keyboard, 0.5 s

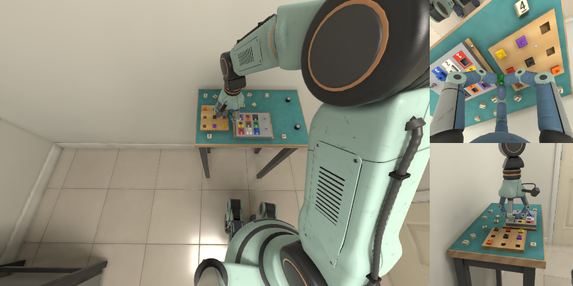R 60 575 391, 0 100 -1, -49 1 87, 15, tips 0 -16 133, 12 7 132, -13 8 133. Base. Camera 1429, 0 91 41, 100 0 0

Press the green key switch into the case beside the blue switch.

> d105 f12 s18 x15 thumb 0 1 0 index 0 -1 0 middle 1 0 -1
